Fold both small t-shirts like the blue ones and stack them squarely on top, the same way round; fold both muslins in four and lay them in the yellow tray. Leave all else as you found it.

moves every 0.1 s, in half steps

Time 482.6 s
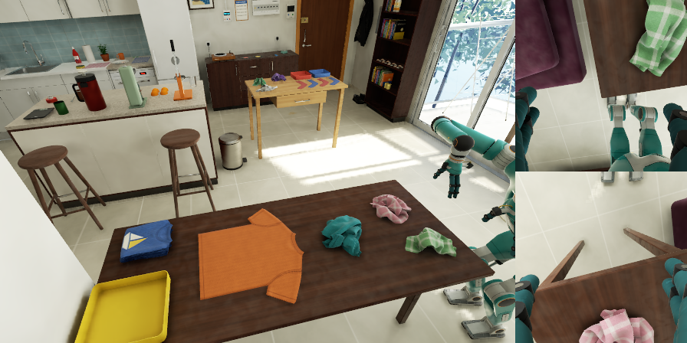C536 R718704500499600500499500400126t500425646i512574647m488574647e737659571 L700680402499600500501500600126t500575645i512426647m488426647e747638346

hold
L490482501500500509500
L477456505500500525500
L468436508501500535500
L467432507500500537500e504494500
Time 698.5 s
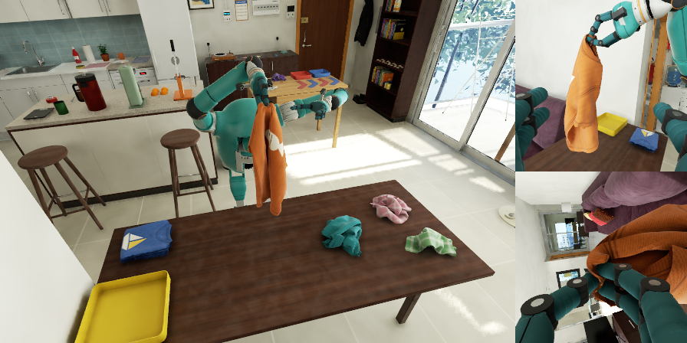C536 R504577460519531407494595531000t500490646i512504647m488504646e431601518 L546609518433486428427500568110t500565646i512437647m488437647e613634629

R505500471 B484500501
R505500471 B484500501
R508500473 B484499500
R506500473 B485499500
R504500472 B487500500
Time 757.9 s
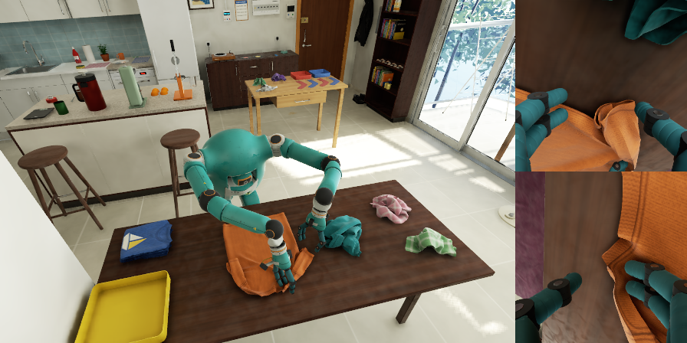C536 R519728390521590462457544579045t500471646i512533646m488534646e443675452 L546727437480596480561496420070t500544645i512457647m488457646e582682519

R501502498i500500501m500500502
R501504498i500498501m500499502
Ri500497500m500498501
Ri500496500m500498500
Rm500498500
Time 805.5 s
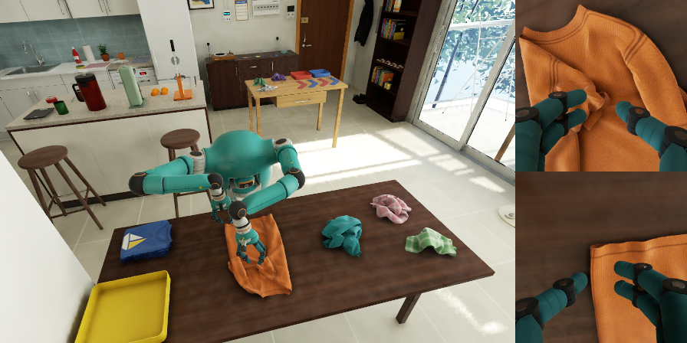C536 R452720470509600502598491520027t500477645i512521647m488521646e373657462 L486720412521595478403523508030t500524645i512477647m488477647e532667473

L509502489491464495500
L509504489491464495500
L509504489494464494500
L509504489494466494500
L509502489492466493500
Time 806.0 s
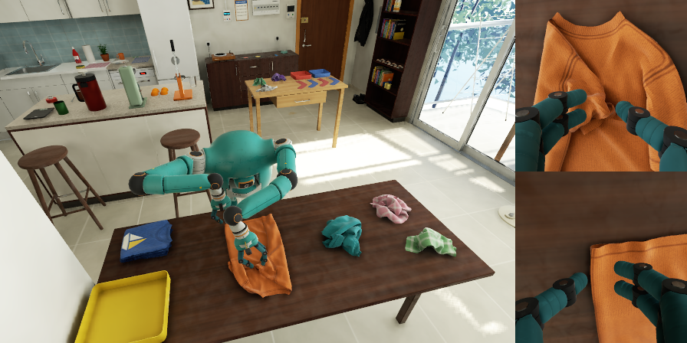C536 R452720470509600502598491520027t500477645i512521647m488521646e373657462 L488721409532593481407527474030t500524645i512477647m488477647e524668473

L509502489492464493500
L509504489491464495500
L509504489491466495500
L509502489492466493500
L507502488494468494500
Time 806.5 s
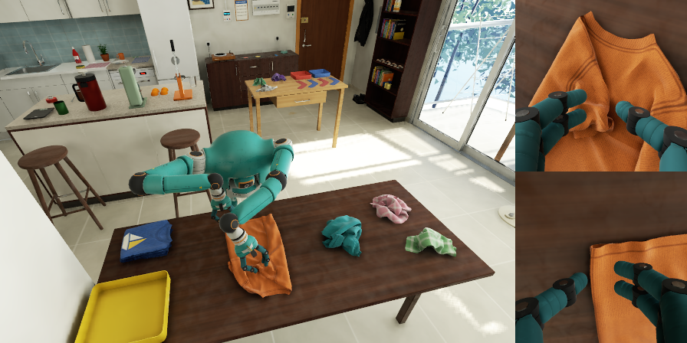C536 R452720470508600502598491520027t500477645i512521647m488521646e373657462 L491721406543590487423529444030t500524645i512477647m488477647e512670474

L504502493495480497500
hold
hold
hold
L504516502
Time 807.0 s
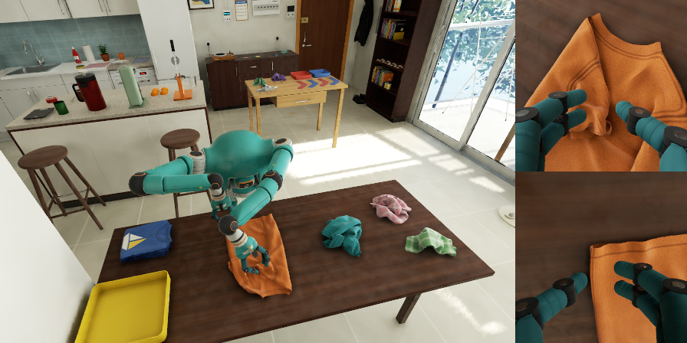C536 R452720470509600502598491520027t500477645i512521647m488521646e373657462 L491722406544589488426528439030t500524645i512477647m488477647e507671475

L507530504
L511536506
L508534507
L505522503
hold
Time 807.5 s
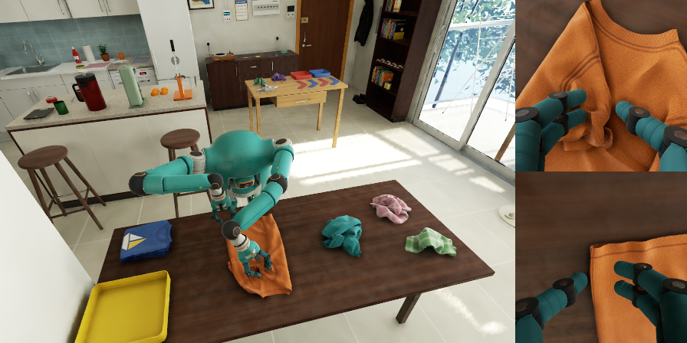C536 R452720470509600502598491520027t500477645i512521647m488521646e373657462 L493729407544589488426528439030t500524645i512477647m488477647e513674473

hold
hold
Lt500495500i500505500m500505500
hold
Lt500495500i500505500m500505500
Lt500495500i500505500m500505500
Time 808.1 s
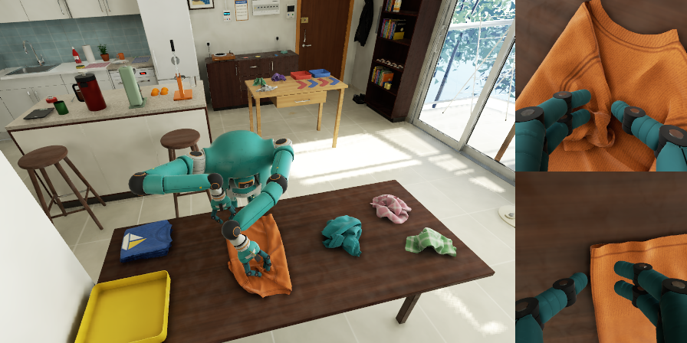C536 R452720470509600502598491520027t500477645i512521647m488521646e373657462 L493729407544589488426528439020t500519645i512482647m488482647e513674473

Lt500495500i500505500m500505500
Lt500495500i500505500m500505500
Lt500495500i500506500m500506500
Lt500495500i500506500m500506500
Lt500495500i500506500m500506500
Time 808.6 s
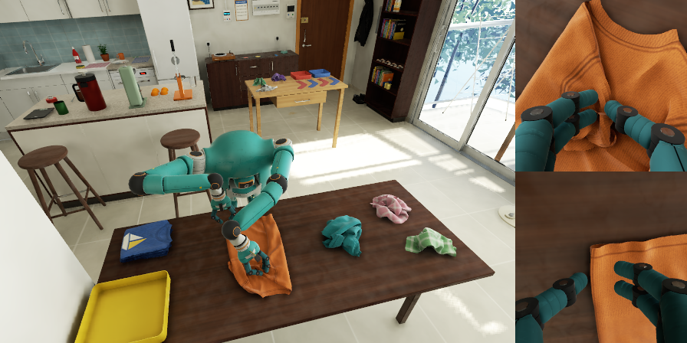C536 R452720470509600502598491520027t500477645i512521647m488521646e373657462 L493729407544589488426528439005t500511645i512490647m488489647e513674473

Lt500495500i500506500m500506500
Lt500495500i500506500m500506500
Lt500495500i500506500m500506500
Lt500495500i500506499m500507499
Lt500495500
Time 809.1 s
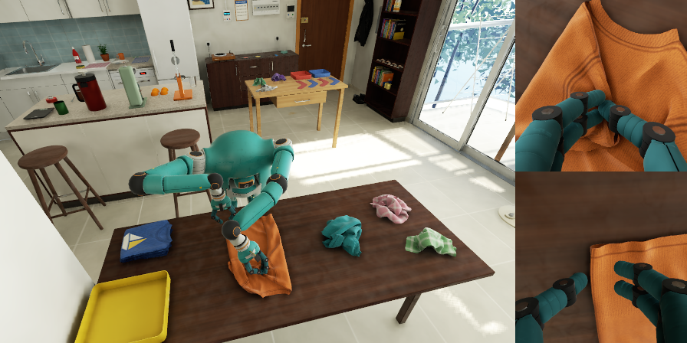C536 R452720470509600502598491520027t500477645i512521647m488521646e373657462 L493729407544589488426528439000t500506646i512496647m488496647e513674473

Lt500496498i500504498m500504498
Lt500492496i500508497m500507497
Lt500488493i500511495m500511495
Lt500488494
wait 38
L500492500t500491495i500508496m500507496
L503484499t500501499i500498499m500497499
L503480499t500515500i500488499m500488499
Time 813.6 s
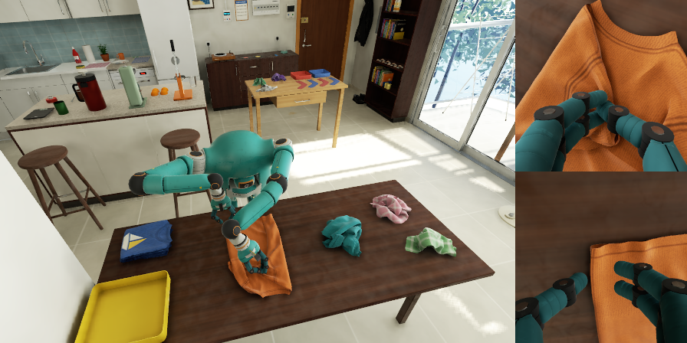C536 R452720470509600502598491520027t500477645i512521647m488521646e373657462 L494728407544589488426528439000t500504645i512498647m488498646e513673473

L503482499502500501500t500520500i500483500m500483500
L503490499501502510500t500519501i500481501m500480501
L504498500500504521500i500485501m500485501
L508502502499504527500t500505500
L507502504499504527500
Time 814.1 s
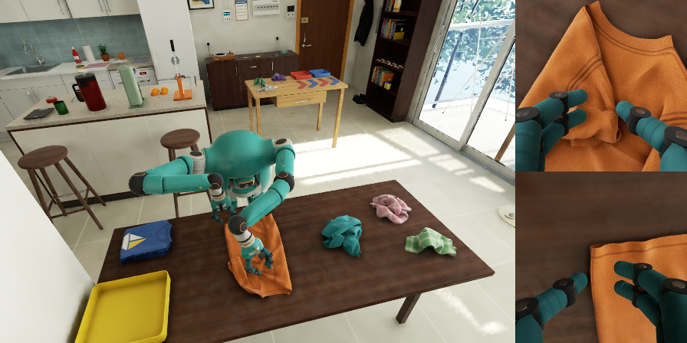C536 R452720470509600502598491520027t500477645i512521647m488521646e373657462 L494725407532594487422519441032t500525646i512477647m488476647e523671473

L506502501499506527500
L504502500500506525500
L504502502500502516500
hold
hold
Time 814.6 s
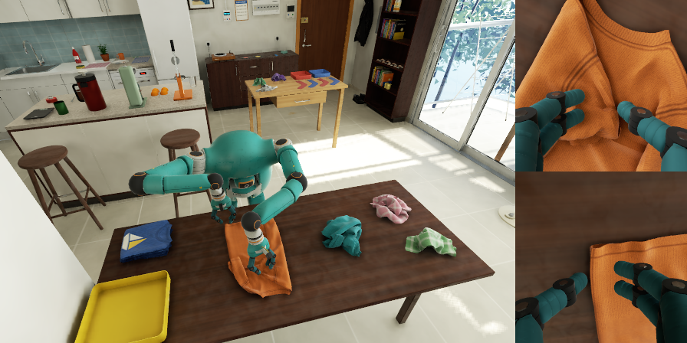C536 R452720470509600502598491520027t500477645i512521647m488521646e373657462 L495726407515598486418505443034t500526645i512475647m488475647e534672473

hold
hold
L503520499
L503536499
L500530500
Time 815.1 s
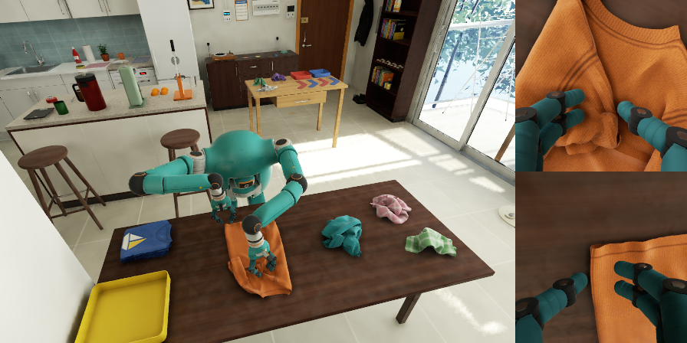C536 R452720470509600502598491520027t500477645i512521647m488521646e373657462 L495731407516598486418505443034t500526645i512475647m488475647e534674473

L500510500
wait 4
Lt500495500i500506500m500505500
hold
Lm500505500
Lt500495500i500506500m500505500
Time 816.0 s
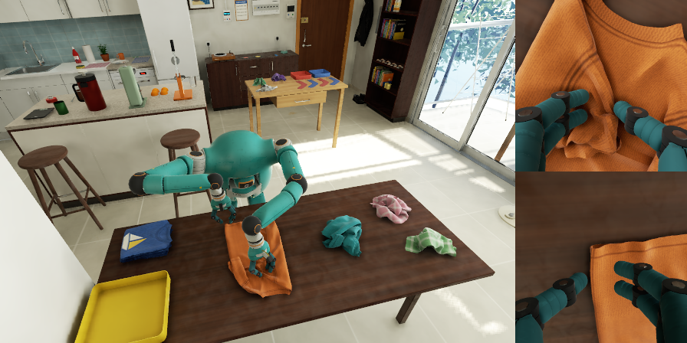C536 R452720470509600502598491520027t500477645i512521647m488521646e373657462 L495731407516598486418505443025t500522645i512480647m488479647e534675473

Li500506500m500505500
Lt500495500i500506500m500505500
Lt500495500i500506500m500505500
Li500506500m500505500
Lt500495500i500506500m500505500
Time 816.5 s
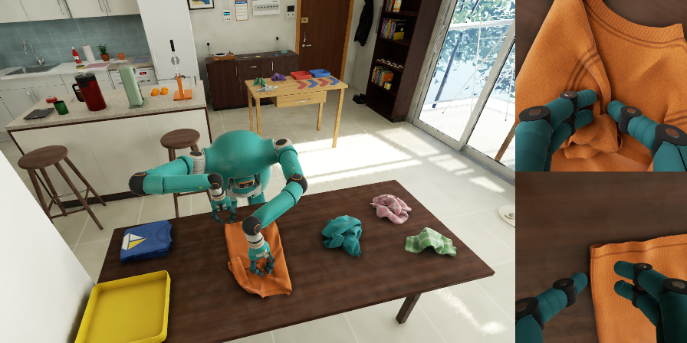C536 R452720470509600502598491520027t500477645i512521647m488521646e373657462 L495731407516598486418505443011t500515645i512488647m488485647e534675473

Lt500495500i500506499m500505500
Li500506499m500505500
Lt500495500i500506500m500506500
Lt500495500i500505500m500506500
Lt500495500i500505500m500506499
